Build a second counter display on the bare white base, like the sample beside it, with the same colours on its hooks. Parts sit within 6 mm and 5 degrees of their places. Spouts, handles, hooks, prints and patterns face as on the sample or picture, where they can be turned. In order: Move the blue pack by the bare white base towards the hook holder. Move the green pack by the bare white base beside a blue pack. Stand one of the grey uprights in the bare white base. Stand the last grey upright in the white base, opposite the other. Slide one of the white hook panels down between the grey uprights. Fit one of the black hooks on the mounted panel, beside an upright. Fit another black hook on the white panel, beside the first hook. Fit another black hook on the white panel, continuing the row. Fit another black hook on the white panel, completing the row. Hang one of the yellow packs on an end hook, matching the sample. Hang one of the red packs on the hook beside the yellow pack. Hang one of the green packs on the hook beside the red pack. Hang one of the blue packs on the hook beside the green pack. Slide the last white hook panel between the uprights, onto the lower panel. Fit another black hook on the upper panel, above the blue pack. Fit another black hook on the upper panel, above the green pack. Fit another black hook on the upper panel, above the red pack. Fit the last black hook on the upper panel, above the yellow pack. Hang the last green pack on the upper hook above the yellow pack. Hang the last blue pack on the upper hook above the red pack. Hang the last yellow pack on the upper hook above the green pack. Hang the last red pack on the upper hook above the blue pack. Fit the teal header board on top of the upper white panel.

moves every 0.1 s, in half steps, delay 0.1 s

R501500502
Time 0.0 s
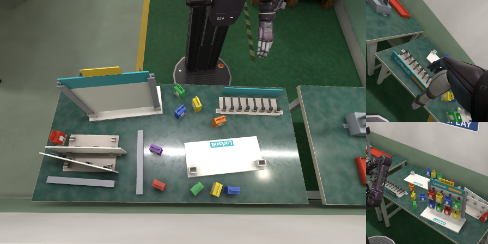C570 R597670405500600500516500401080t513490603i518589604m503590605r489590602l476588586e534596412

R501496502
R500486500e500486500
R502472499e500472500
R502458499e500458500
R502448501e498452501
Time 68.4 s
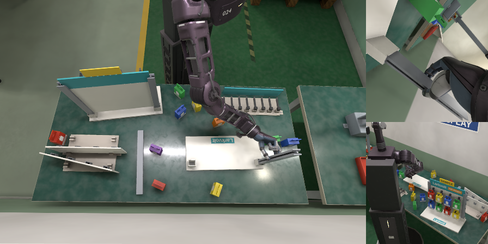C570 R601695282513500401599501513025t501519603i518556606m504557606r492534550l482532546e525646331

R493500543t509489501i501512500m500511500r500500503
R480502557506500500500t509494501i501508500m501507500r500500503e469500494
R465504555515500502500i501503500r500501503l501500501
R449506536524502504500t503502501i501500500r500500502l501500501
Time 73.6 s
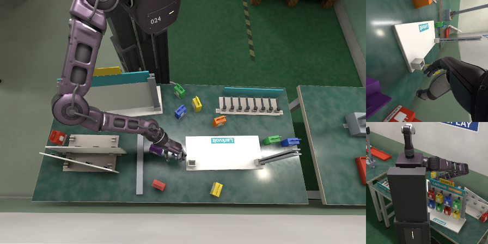C570 R499706282503578438600503508042t512512605i520567605m505566605r492534556l482533550e425626306

R471506493524502504500
R453510496532504504500
R440514499538504504500
R438516500541502506500
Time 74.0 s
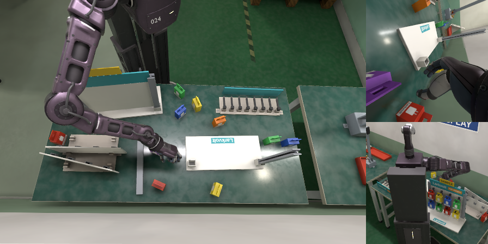C570 R491709281499589454600504507041t512512605i520566605m505566605r492534556l482533550e422621304

R437516498541502506500
R439514497541504506500
R439514497539504506500
R437514498539504506500
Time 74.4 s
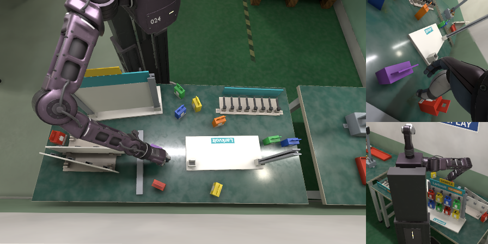C570 R478712282496598480600506506041t512513605i520566605m505566605r492534556l482533550e423613301

R439516497538504504500
R439516497538504504500e521502494
R444516498536502505500e516520500
R447514502535502507500e510526506
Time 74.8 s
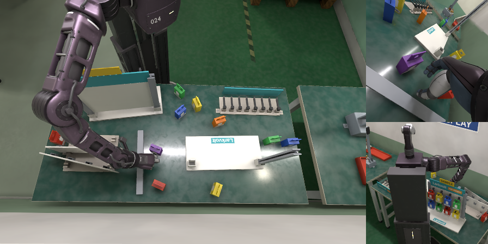C570 R465716282492599508600507506041t512513605i520566605m505566605r492534556l482533550e427612299

R457512501526502506500
R469508502519502503500
R486504502
R497500503
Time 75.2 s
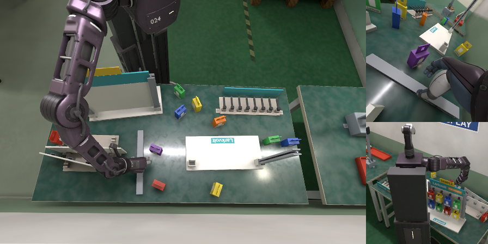C570 R459717282491597520600508505041t512513605i520566605m505566605r492534556l482533550e429616300

hold
hold
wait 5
R498520509501500502500e500524508
R496544516e503550518
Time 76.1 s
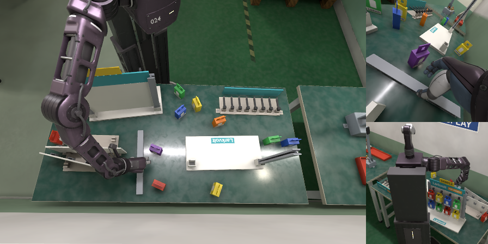C570 R459718282490597520599509505041t512513605i520566605m505566605r492534556l482533550e428617301

R494556518e507562525
R493548514
R497528511
hold
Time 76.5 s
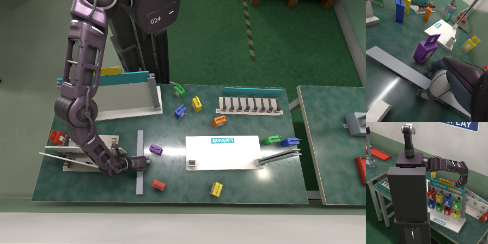C570 R458728285490597521599509505040t512513605i520566605m505565605r492534556l482533550e430627305

hold
R501500502m500501500
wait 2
Rt500505500i500495500m500496500
hold
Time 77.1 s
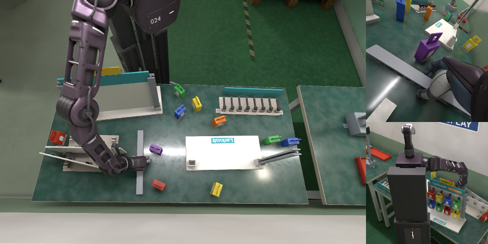C570 R458728285490597520599509505039t512513605i520565606m505565605r492534556l482533550e430627305

Rt500505500i500495500
Rt500505500i500494500m500496501
Rt500504500i500494500m500496501
Rt500504500i500494500m500495500
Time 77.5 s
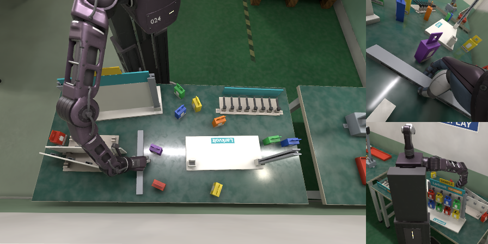C570 R458728285490597520599509505027t513519605i520558606m505560605r492534556l482533550e430627305

Rt500505500i500494500m500494500
Rt500500499i500499500m500494500
R501500502t501508498i500496499m500497499r500500499
Rt502521494i499491497m499493497r500500498l500500499
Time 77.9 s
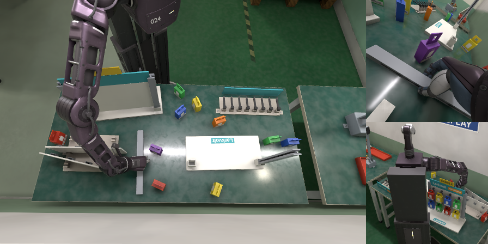C570 R458728285490597520599509505024t512518605i520555606m506556606r492534556l482533550e430627305

Rt503532488i498485495m499488494r500500497l500500498
Rt504533487i498484494m499486494l501500498
Ri498483494m499485494r500500498l501500498
Rr500500498l501501498
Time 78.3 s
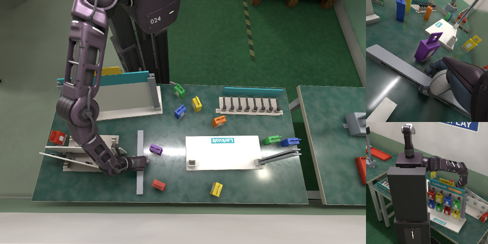C570 R458728285490597520599509505020t513522604i520555606m505556605r492534552l483533547e430627305

Rr500500498l500500498
Rr500500498l500500498
hold
Rr499500498l501499500
hold
hold
hold
hold
Rt503531487
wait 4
R501474504498498501500
R500448506492498500500e449442486
